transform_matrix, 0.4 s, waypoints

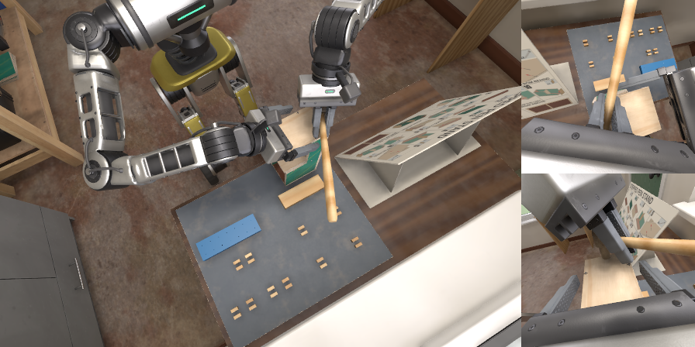R 459 63 256, 8 88 -47, 100 -9 0, 104. L 498 90 272, 35 -26 -90, -54 -84 3, 12. Base. Camera 686 -160 806, -32 15 -94, 56 83 -6
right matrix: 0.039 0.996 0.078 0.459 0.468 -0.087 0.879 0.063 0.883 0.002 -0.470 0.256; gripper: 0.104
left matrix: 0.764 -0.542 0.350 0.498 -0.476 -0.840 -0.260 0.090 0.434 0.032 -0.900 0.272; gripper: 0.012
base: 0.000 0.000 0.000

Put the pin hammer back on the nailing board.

right matrix: 0.049 0.993 0.104 0.453 0.460 -0.115 0.881 0.001 0.887 0.005 -0.462 0.300; gripper: 0.064
left matrix: 0.800 -0.495 0.340 0.501 -0.399 -0.861 -0.315 0.035 0.449 0.116 -0.886 0.317; gripper: 0.003
